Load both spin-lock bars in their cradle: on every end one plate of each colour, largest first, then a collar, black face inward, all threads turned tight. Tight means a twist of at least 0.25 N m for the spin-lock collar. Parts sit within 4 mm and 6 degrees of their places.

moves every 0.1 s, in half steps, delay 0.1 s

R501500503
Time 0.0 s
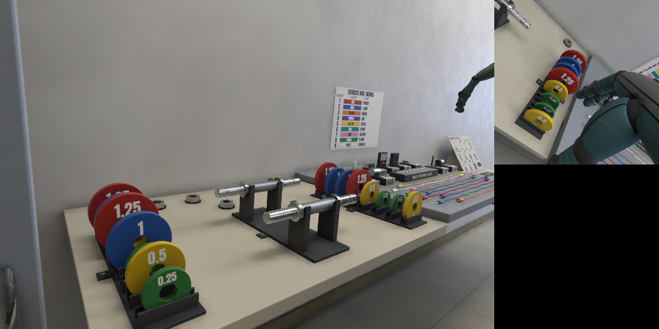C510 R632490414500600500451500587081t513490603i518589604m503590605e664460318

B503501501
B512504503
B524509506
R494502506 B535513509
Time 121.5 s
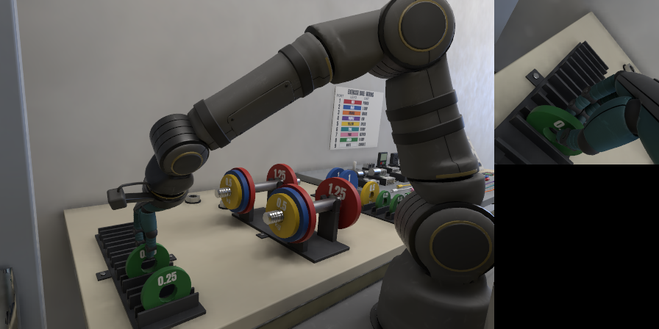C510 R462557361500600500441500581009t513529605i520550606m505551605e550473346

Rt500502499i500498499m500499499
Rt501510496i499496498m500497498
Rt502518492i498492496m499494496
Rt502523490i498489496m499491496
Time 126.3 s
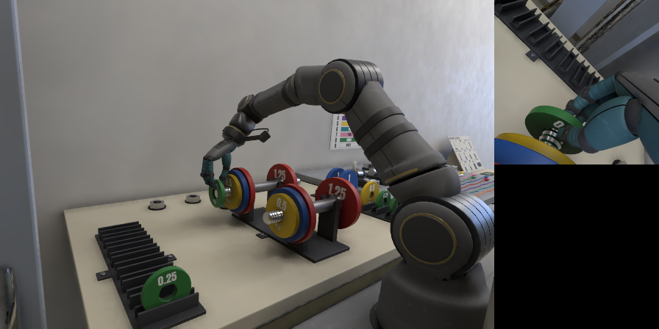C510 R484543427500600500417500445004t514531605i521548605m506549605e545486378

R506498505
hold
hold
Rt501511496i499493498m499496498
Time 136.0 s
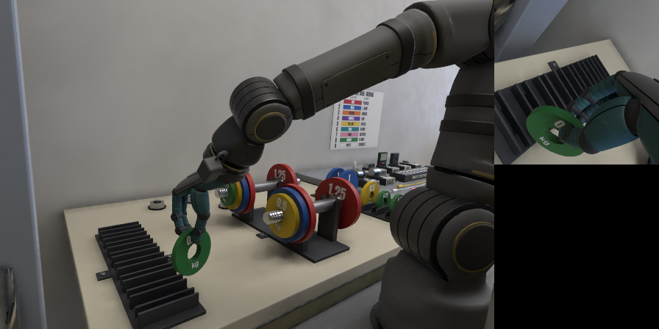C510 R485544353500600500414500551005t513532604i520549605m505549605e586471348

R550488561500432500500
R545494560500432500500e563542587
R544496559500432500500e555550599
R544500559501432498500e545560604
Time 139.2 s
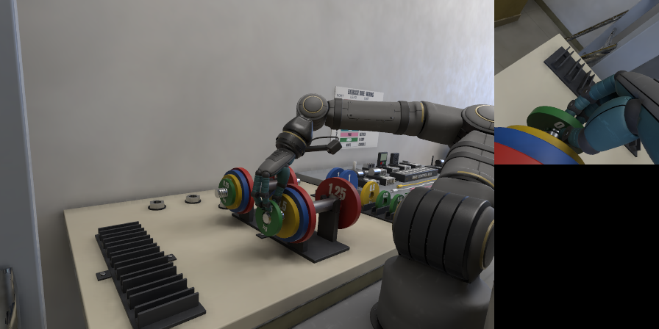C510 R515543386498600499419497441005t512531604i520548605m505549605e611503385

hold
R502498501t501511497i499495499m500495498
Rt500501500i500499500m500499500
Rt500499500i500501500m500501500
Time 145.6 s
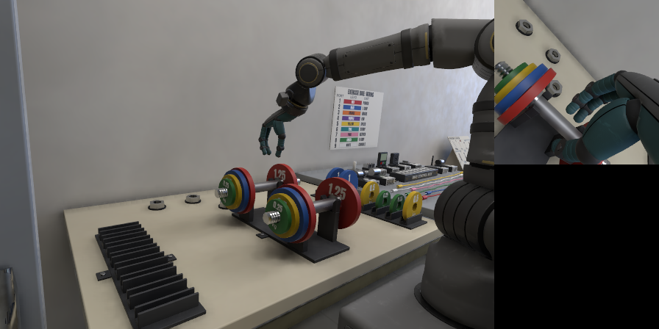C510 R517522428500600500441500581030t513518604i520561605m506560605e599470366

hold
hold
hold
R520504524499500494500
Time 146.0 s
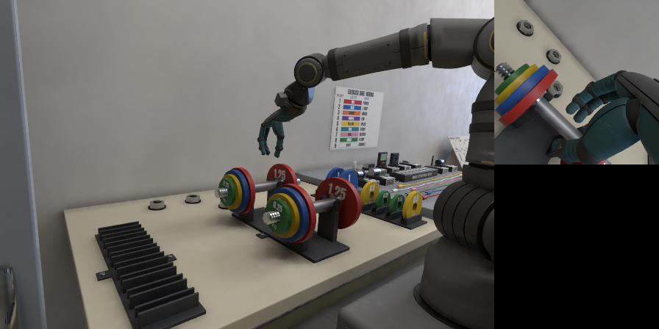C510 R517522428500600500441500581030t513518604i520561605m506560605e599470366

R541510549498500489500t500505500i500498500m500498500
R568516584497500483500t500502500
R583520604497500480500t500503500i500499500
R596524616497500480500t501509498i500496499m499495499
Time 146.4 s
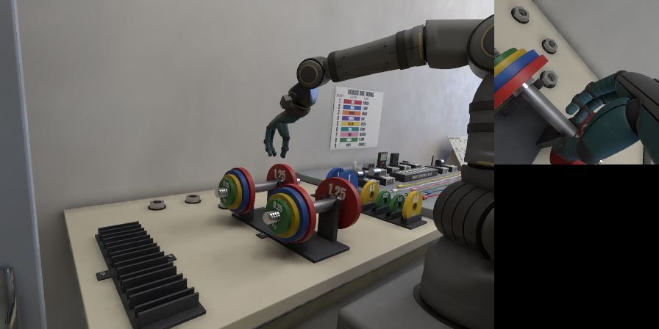C510 R525524438508600498441506581026t513520604i520559605m506559605e595470366

R601524620497500483500t500499500i500499500m499500500
R603524621500500490500t500507499i500497500m500496499
R603524624t499497501i500500501m500501501
R603524624t500503500i500499500m500498500
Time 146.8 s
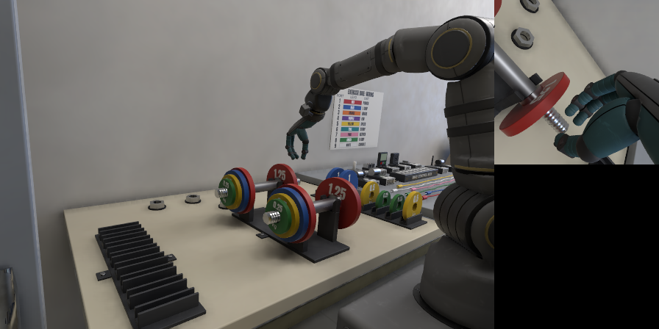C510 R541528456517599496442513581021t513523604i520557605m505557605e583472368

R604526622t500497501m500501501
R605526621501500506500
R605526621502500511500
R605524621504500518500
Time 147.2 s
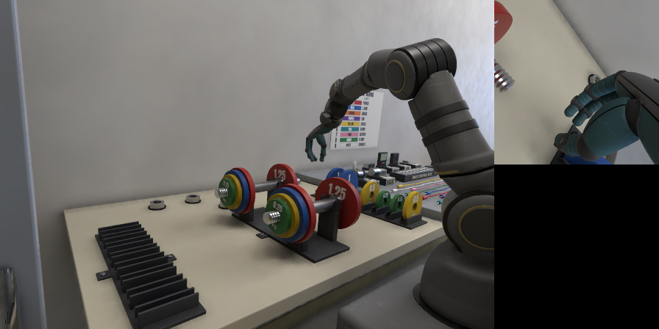C510 R562533481516599496442512581021t513523604i520556605m505556605e575480388

R603524617506500522500
R589520599506500522500e550566598
R571516576504500518500
R540508544
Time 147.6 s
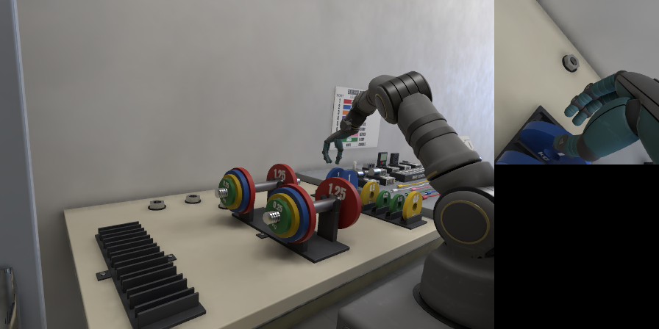C510 R579537501503600499441503581021t513522605i520556605m505556606e583492407

hold
hold
R499500502502500501500
R499500502
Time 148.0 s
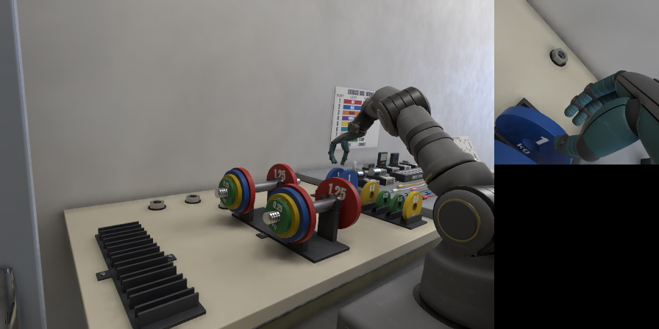C510 R583538505500600499441501581021t513522605i520556605m505556606e585495409

hold
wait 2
R498498499
hold
hold
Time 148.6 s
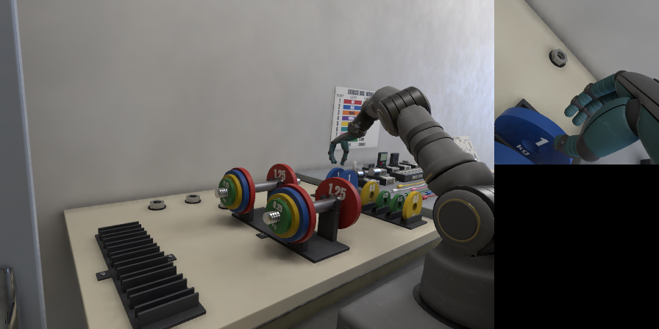C510 R583538505500600500441500581021t513522605i520556605m505556606e585494409

R500498500
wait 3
R502522501
R502544501
R502560501
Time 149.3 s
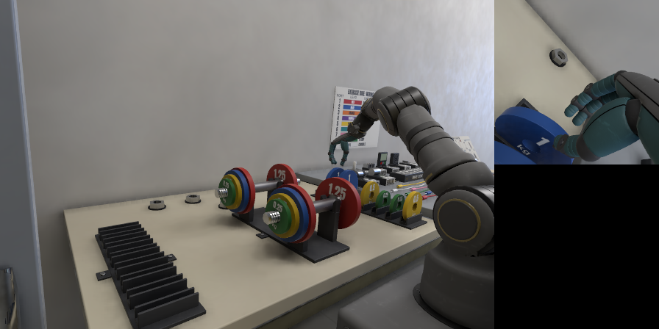C510 R583541505500600500441500581021t513522605i520556605m505556606e585495409

R499558502
R499540502
R500520500
hold
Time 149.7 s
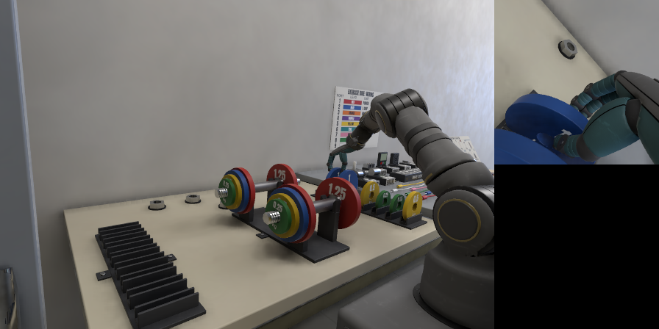C510 R583549505500600500441500581021t513522605i520556605m505556606e584496410

Rt500503500i500499501m500497500
Rt500506500i500496501m500494500
Ri500496500
Rt500505500i500494500m500494500
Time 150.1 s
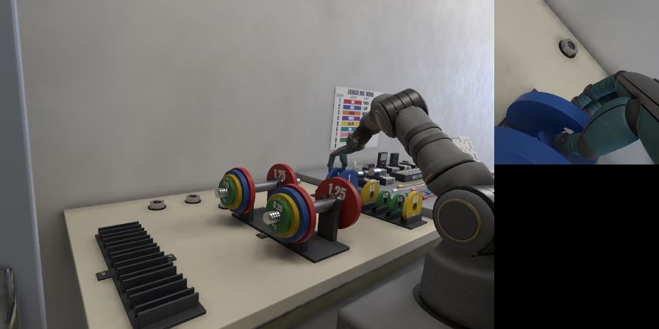C510 R583549505500600500441500581014t513526605i520554606m505552606e584495410

Ri500493500m500499500
Rt500500499
Rt500506498i500497499m500495498
R500500500t501517494i499493497m500490496
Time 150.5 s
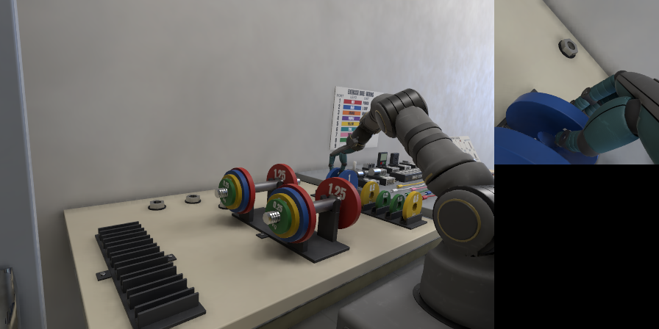C510 R583549505500600500441500581012t513526605i520550606m505551606e584495410

Rt503527489i498489495m499487494
Rt503528487i498488494m499487493
Rt503527488i498487494m499486493
Rm499486493
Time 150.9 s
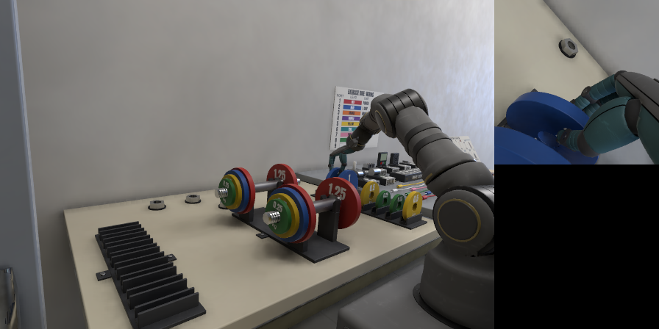C510 R583549505500600500441500581009t513529604i521550605m506550605e584496410

Ri497487495
hold
hold
R500480500
R498462499
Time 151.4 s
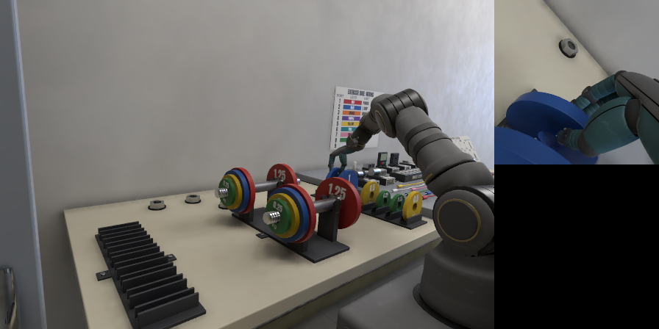C510 R583549505500600500441500581009t513529604i520550605m506550605e584495410

R490446493500504500500
R479442485500510500500
R456452468500522500500
R435470453500532500500
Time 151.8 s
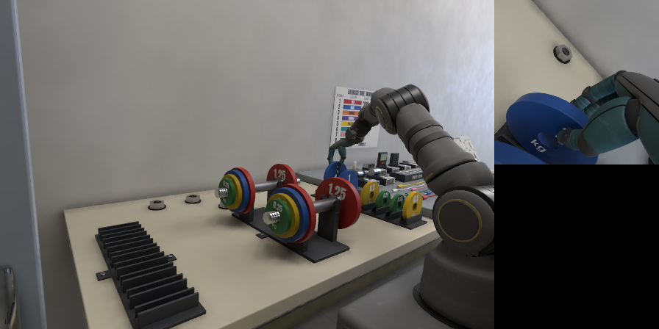C510 R580542504500600499444501583009t513529604i520550605m506550606e584493408

R420482437501540498500e434448413
R416490432501544498500
R427492440500546500500
R445494453500550500500
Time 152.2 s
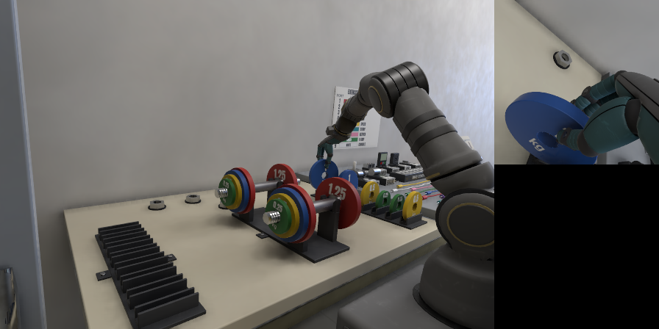C510 R566540493500600500466500594009t513529604i520550605m506550606e573485394

R460494464500554500500
R467494467500558500500
R472494470500560500500e428530460
R472494470500560500500
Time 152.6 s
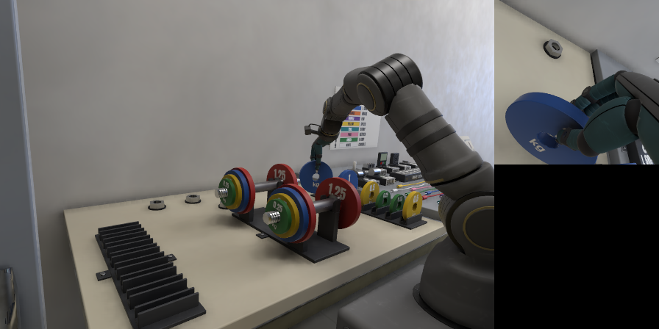C510 R558540485499600499505501600009t513529604i520550605m506550606e561485381

R472492470501560498500
R472492470501560498500
R474494471501560498500
R474496471498560499500
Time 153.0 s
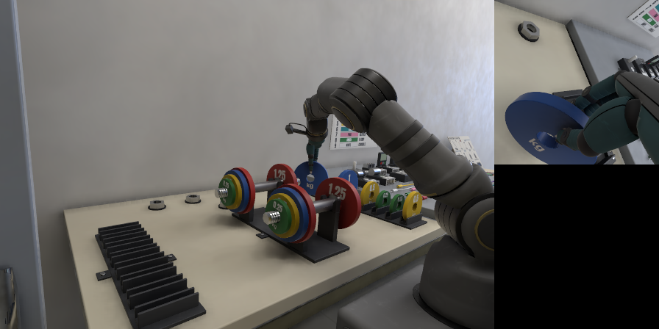C510 R553540481500600500537500593009t513529604i520550605m506550606e551491377

R475496470498562499500
R475496470498560499500
R477496471500556500500
R480496476500548500500
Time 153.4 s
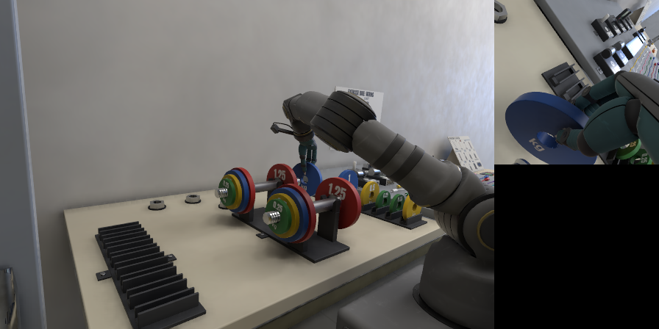C510 R548540475500600500568500573009t513529604i520550605m506550606e543501377

R489496485500532500500
R497494493
hold
hold
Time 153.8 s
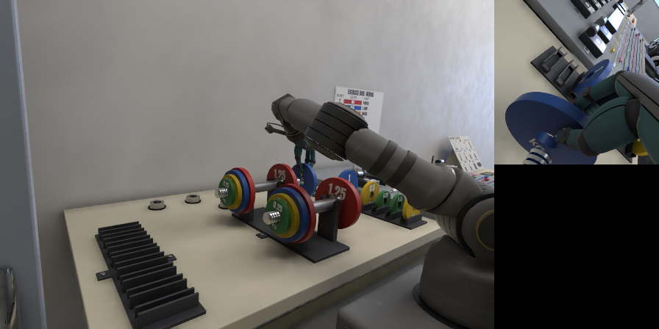C510 R546541473500600500581500559009t513529604i520550605m506550606e541505378

hold
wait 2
R506494499
hold
hold
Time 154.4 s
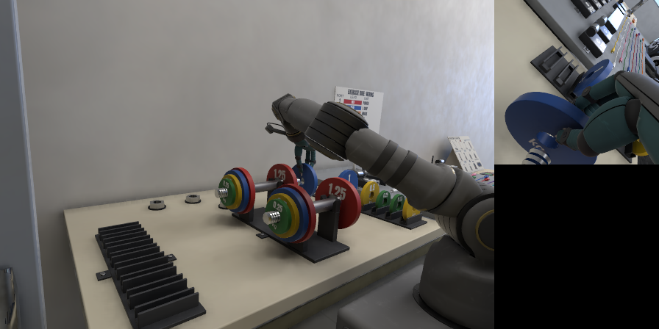C510 R547541473500600500581500559009t513529604i520550605m506550606e541505378

hold
R495492494501498498500
R488490486502498497500
R485492484502498497500
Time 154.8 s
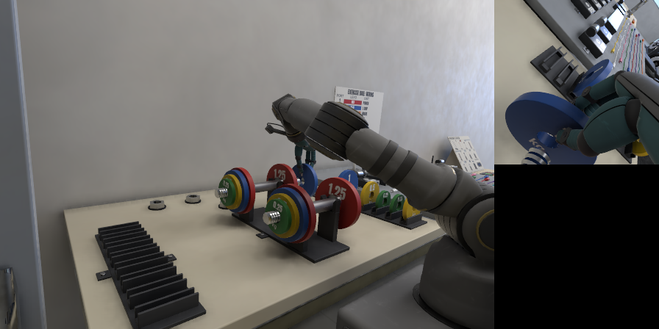C510 R546541472501600500580499560009t513529604i520550605m506550606e541505378

R488492486
R490494490
R491494491
R490494493
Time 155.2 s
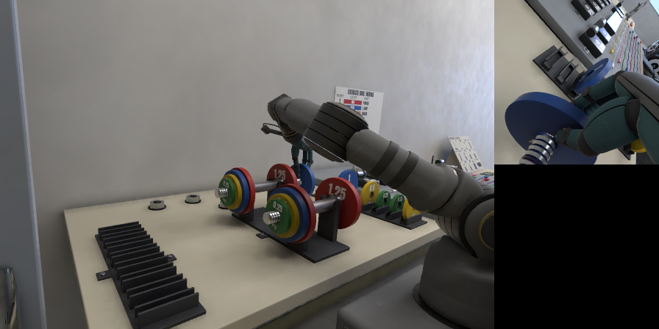C510 R543541470502600501580498560009t513529604i520550605m506550606e540505375

R489494492
R485492487e493508493
R482492484e493508490
R487492488e494508491
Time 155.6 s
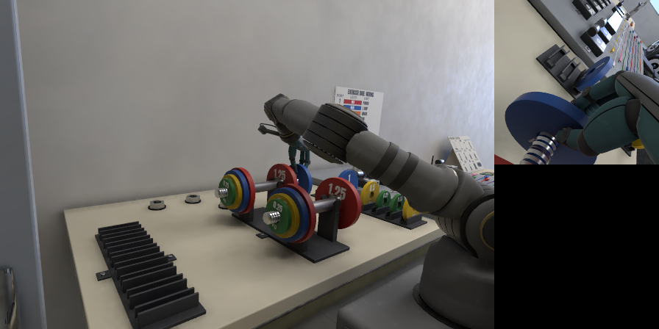C510 R540541468502600501580498560009t513529604i520550605m506550606e539506374

Re500500497
hold
hold
R501500498t503521492i499490496m499489495
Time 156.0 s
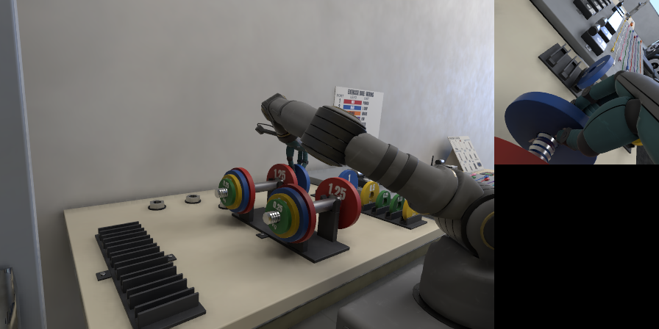C510 R539541467502600501580498560009t513529604i520550605m506550606e539507373

Rt501507498i500497499m500496499
Rt500499500i500501500m500501500
Ri499501500m500501500
Rt500498500i499502500m500502500
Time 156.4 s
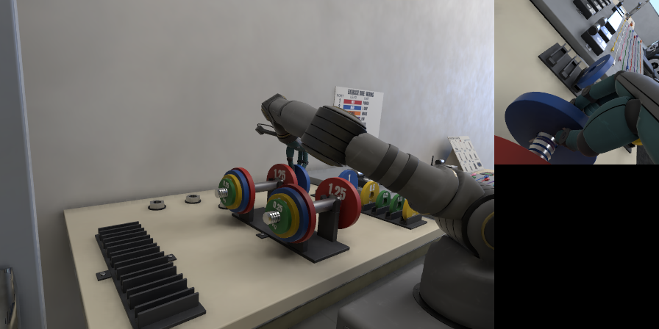C510 R539541467502600501580498560012t513527605i520552606m506551606e539507373

R502498501t500498500i500502500m500502500
Rt500496499i500504499m500504499
Rt500497500i500503500
Ri500501500
Rm499501500
